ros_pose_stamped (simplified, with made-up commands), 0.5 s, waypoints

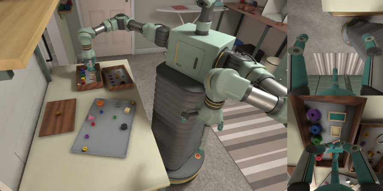R 332 -628 94, -1 -3 -100, -61 79 -2, 13, tips 0 -13 144, 9 0 143, -18 10 147. L 363 268 240, 0 0 -100, 0 -100 0, 142, tips 0 82 147, 71 -41 147, -71 -41 147. Base. Camera 802 388 764, -53 -53 -66, -72 69 3
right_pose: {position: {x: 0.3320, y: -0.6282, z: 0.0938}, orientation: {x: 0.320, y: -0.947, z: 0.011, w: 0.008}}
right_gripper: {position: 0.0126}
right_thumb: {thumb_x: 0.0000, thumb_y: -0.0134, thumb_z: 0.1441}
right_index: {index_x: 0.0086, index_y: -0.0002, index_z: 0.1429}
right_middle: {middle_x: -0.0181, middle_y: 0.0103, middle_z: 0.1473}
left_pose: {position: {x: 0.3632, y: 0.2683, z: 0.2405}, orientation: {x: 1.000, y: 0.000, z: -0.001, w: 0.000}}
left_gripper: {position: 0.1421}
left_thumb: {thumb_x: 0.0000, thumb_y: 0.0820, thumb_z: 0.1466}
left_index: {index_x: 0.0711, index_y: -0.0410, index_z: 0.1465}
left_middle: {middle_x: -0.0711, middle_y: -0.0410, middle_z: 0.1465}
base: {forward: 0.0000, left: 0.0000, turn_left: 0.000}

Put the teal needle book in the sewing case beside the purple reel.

right_pose: {position: {x: 0.2938, y: -0.6998, z: 0.0543}, orientation: {x: 0.286, y: -0.958, z: 0.011, w: 0.010}}
right_gripper: {position: 0.0000}
right_thumb: {thumb_x: 0.0000, thumb_y: -0.0077, thumb_z: 0.1413}
right_index: {index_x: -0.0013, index_y: 0.0037, index_z: 0.1398}
right_middle: {middle_x: -0.0030, middle_y: -0.0027, middle_z: 0.1383}
left_pose: {position: {x: 0.3633, y: 0.2682, z: 0.2405}, orientation: {x: 1.000, y: 0.000, z: 0.000, w: 0.000}}
base: {forward: -0.0001, left: 0.0000, turn_left: 0.000}
